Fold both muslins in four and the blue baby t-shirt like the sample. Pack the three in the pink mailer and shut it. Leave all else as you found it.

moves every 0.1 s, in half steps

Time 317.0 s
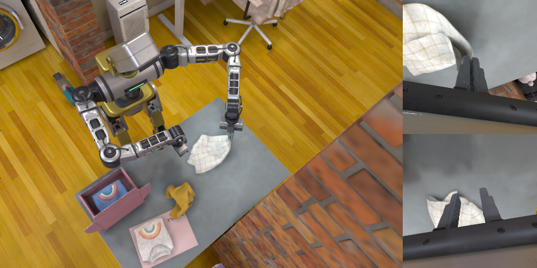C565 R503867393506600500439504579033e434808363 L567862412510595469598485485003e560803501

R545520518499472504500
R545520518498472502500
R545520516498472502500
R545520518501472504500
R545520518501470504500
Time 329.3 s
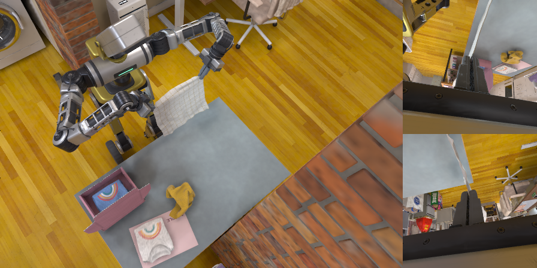C565 R471807421543582537435500576002e390796373 L523808465457583464565500424003e538801546

hold
hold
hold
hold
hold
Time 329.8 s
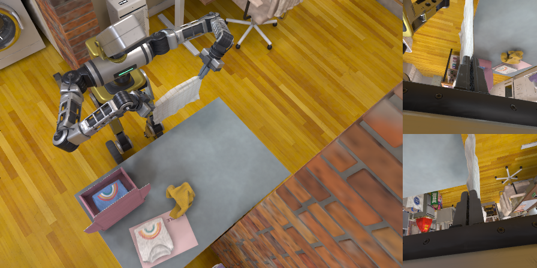C565 R471807421543582537435500576002e390796373 L523808465457583464565500424003e538801546

hold
hold
hold
hold
hold
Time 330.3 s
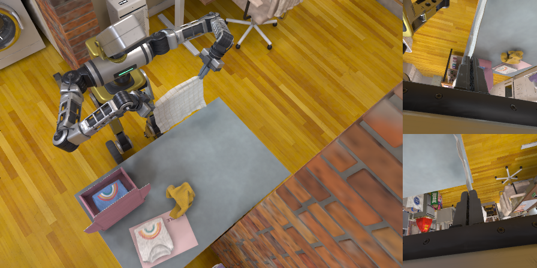C565 R471807421543582537435500576002e390796373 L523808465457583464565500424003e538801546

hold
hold
hold
hold
hold
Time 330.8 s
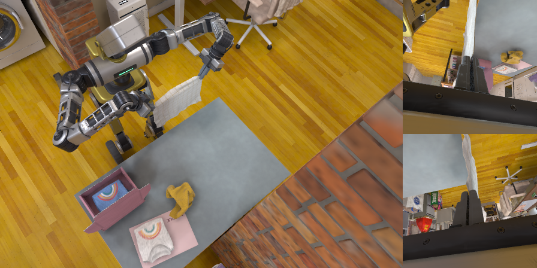C565 R471807421543582537435500576002e390796373 L523808465457583464565500424003e538801546

hold
hold
hold
hold
hold
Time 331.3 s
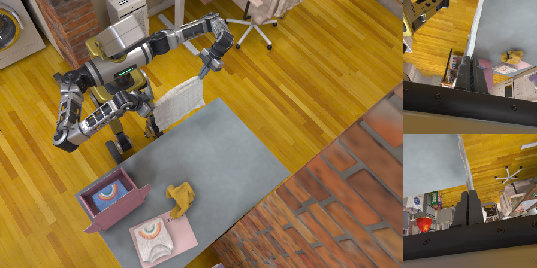C565 R471807421543582537435500576002e390796373 L523808465457583464565500424003e538801546

hold
hold
hold
hold
hold
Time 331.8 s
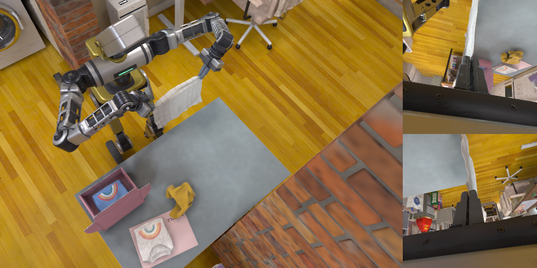C565 R471807421543582537435500576002e390796373 L523808465457583464565500424003e538801546

hold
hold
hold
hold
hold
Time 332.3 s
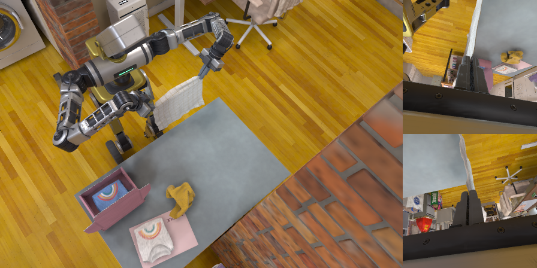C565 R471807421543582537435500576002e390796373 L523808465457583464565500424003e538801546

hold
hold
hold
hold
hold
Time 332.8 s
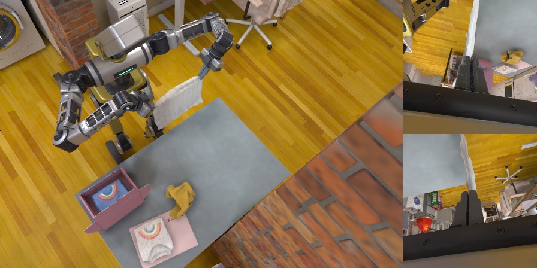C565 R471807421543582537435500576002e390796373 L523808465457583464565500424003e538801546

hold
hold
hold
hold
hold
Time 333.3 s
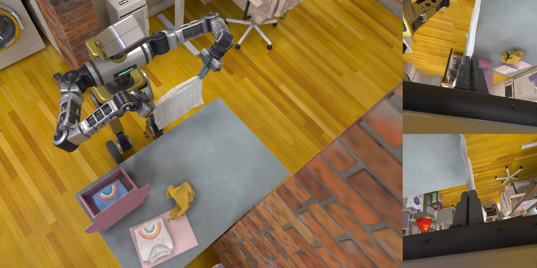C565 R471807421543582537435500576002e390796373 L523808465457583464565500424003e538801546

hold
hold
R485506506 L489506508
R473512512 L478512515
R473516512 L476516516
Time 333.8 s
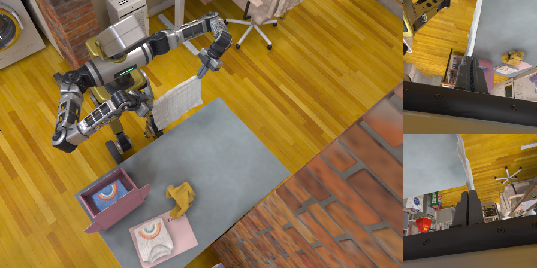C565 R468808423543582537435500576002e388797373 L520810467457583464565500424003e537802548

R481520507 L483520511
R490526501 L495526505
R496532501 L500530502
R500536500 L500536500
R502538498 L502538498
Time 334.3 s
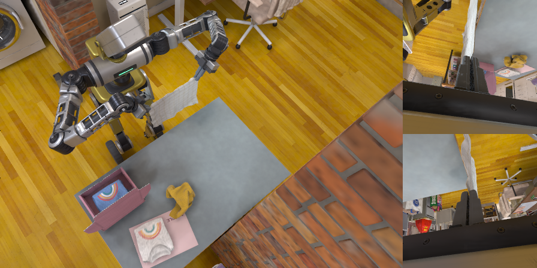C565 R466816424543582537435500576002e384801372 L518817468457583464565500424003e535804552

R501536496 L504536497
R501530496 L504530497
R503522493 L505520495
R508514489 L509512491
R512508484 L512510484
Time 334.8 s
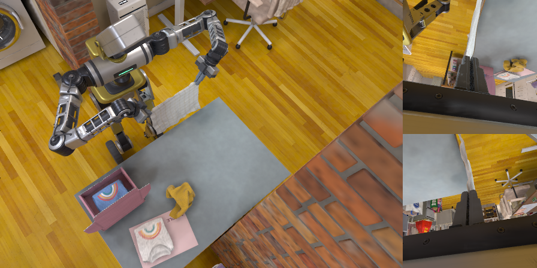C565 R467823422543582537435500576002e383806372 L519824467457583464565500424003e534805553

R515508480 L517508479
R520508473 L521508475
R524512468 L524512470
R532522457e510508501 L532522459
R540532445e516512502 L542532445
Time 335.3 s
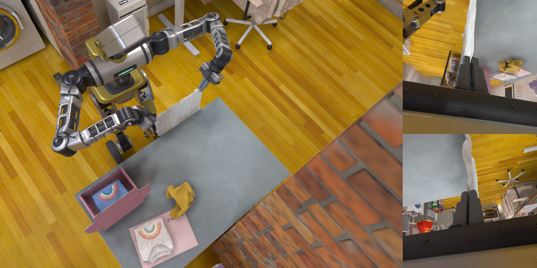C565 R473826414543582537435500576002e386808372 L525828458457583464565500424003e538804546

R547540436e523520503 L549542436
R549546434e523518503 L551546436
R544548441e521516503 L544546445
R537546452e521520505 L538544454e512498458
R530542459 L532544459
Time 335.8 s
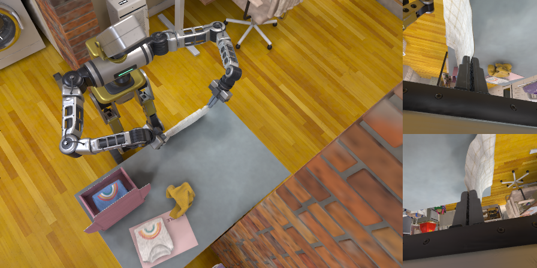C565 R485838398543582537435499576002e392813373 L537840443456582464565501424003e544803532

R527544462 L529544463
R525544466 L526544468
R522542470498502500500 L524540470
R520536473493502497500 L521538475495500495500
R517534475491500493500 L519536477491500491500
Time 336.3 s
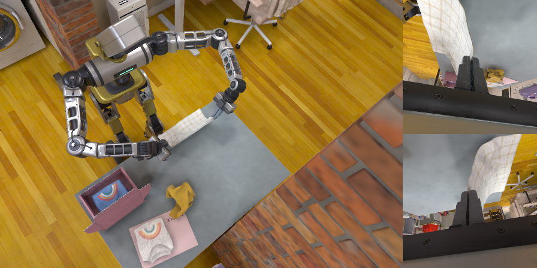C565 R492850389544583535435501576002e397818375 L544851434458582463564499424003e546805523

R515534480491500491500 L517534479491500491500
R515532480490502489500 L515532482491500491500
R512532482489500492500 L514530484489500492500
R508528487489500492500 L512526486491498491500
R505516493 L507516493495498493500
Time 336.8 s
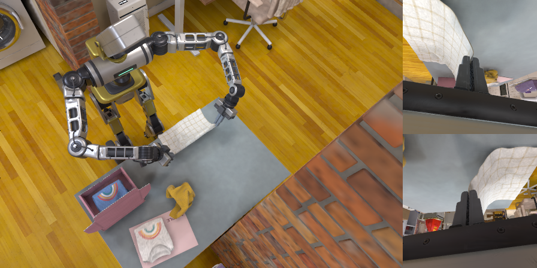C565 R495859384550582528436514575002e396823375 L548860429464582455564486424003e546808522

hold
hold
hold
R500500500
R502500498 L502500500
R509500493 L509500493
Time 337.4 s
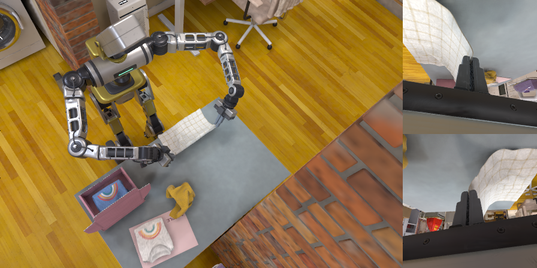C565 R496859384551582527436515576002e396823375 L548861428465582454564485425003e546809522

R516500485 L518500483
R519502481 L521502481
R519502479 L519502481
R519500481 L519500481
R519500481 L521500481
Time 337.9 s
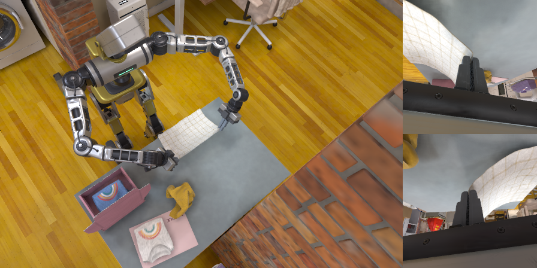C565 R501859379551582527436515575002e402823377 L554861423465582454564485425003e547809516

R521502481 L522502483e502494473
R521502479e523490507 L522502483
R519502479 L521500481
R517500481 L518502483
R510500488 L511502490
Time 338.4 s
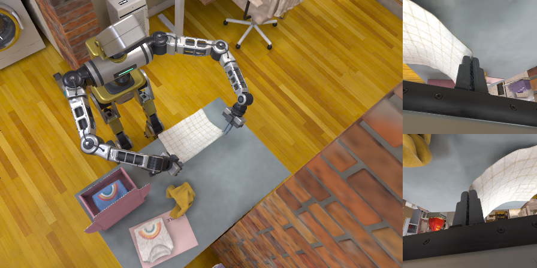C565 R506860374551582528436514575002e409821379 L559862418465582454564485425003e547809508

hold
hold
hold
L502500500
hold
hold
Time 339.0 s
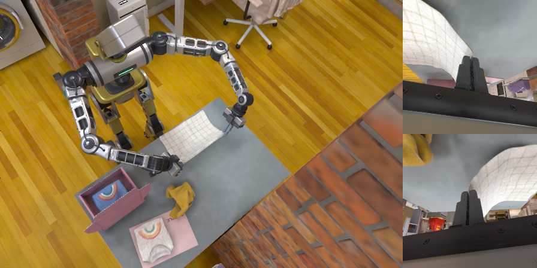C565 R506860374551582527436515576002e409821379 L559861418465582454564485425003e547809508

hold
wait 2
R492492526491498497500 L495490519495504493500
R482484553485494494500 L489482538492506487500
R477482564483492494500 L485480547491506483500
R478488558483492494500 L484486543491508483500
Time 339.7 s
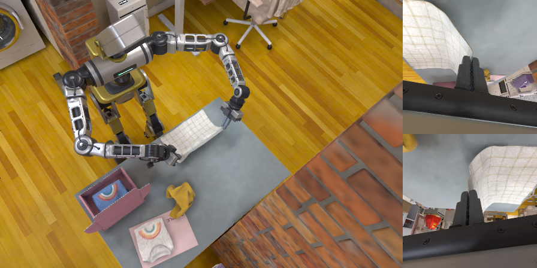C565 R503857384553582521434525571002e403821377 L557858426471582451559475423003e547808518

R479494550483492494500 L484492539492508485500
R478498546483492494500 L481494537492508485500
R478502542481492493500e479492493 L481502537491508481500
R477508538477490493500 L481510533489510477500
R478516532475490494500 L478518532489510477500
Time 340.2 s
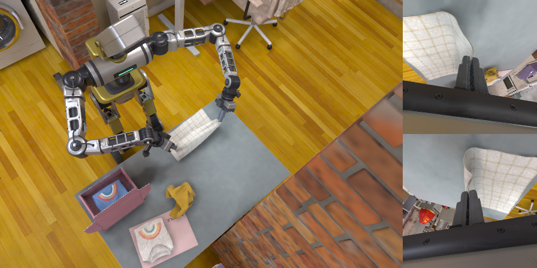C565 R497858396557582509431542559002e396819375 L552859435482582445546458422003e543807534

R480524529476490491500 L478522532489510479500
R480528529476488491500 L480526531489512479500
R480528529477488493500 L480526529489512477500
R482526529477490493500 L480526529491510477500
R480528529479492493500 L480528531491508481500
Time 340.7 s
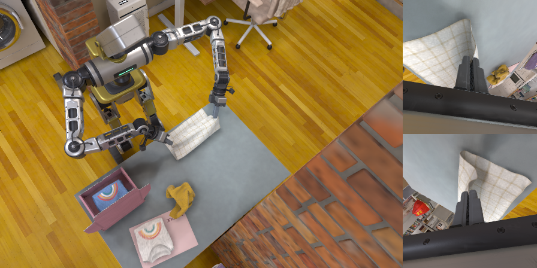C565 R491865404562578497429558541002e392823375 L546866444493578438528442423003e538808546

R480530529479492493500 L480530529489508481500
R480530529479490493500 L480532529489508481500
R480532529479490493500 L480532529491508481500
R480534527481492495500 L482532529491508481500
R480534527483494494500 L480532527492508485500
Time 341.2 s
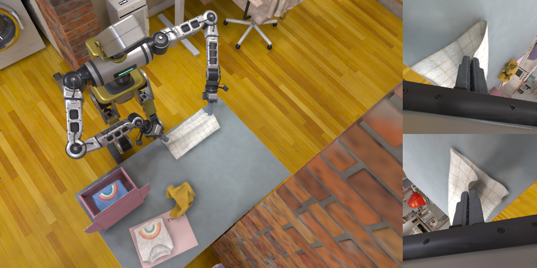C565 R486873411568573488431568523002e390830376 L541875452501573431511432428003e533807555

R480532529487494496500 L478534530494506489500
R480532529489496496500 L480532529495504491500
R480530527490496498500 L481530525495504491500
R481526523 L483524521
R485520518 L485518518
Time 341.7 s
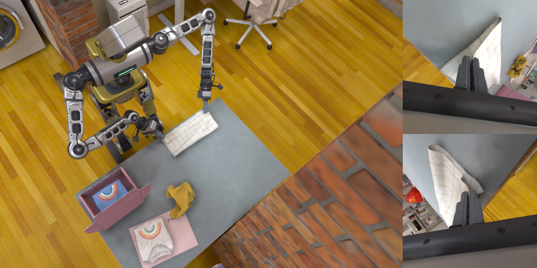C565 R481881418570570484432572515002e388837379 L536882458504569428504428431003e530806559

R488516514 L486512516
R490514512 L488508512
R493508507 L493504507
hold
hold
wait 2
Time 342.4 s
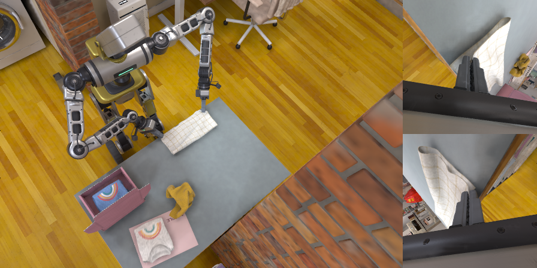C565 R479884421570570484432571515002e387840380 L534884461504570428504428431003e528806560

R503500495 L498500502
R505500491 L496500503
R503498491 L493502505
R503498491 L493502505
hold
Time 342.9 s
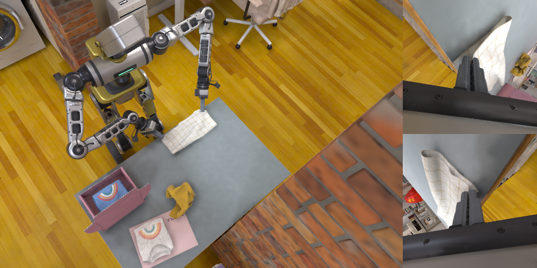C565 R480883419570570484432571515002e387839380 L532884462504570428504428430003e528805561

hold
hold
hold
L500500500500500500506
L500498500
L500498500500500500497
